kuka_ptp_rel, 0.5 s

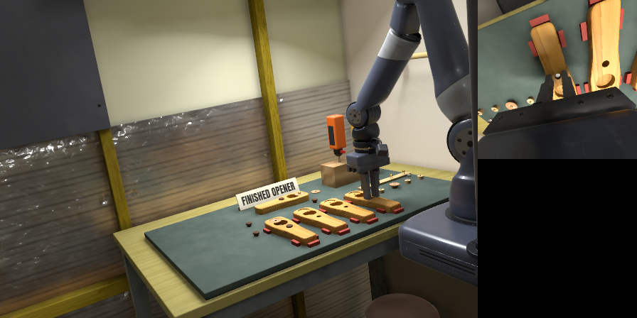R joints -13 23 120 0 36 12, 346 66 50, 0 0 -100, -1 100 0, 19. Torso joints 519. Base. Camera -534 847 437, 89 -41 -20, -44 -88 -15

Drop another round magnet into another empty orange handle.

PTP_REL {A1 8.53, A2 -0.66, A3 -2.23, A4 0.03, A5 2.92, A6 -8.55}
GRIP(24.7)
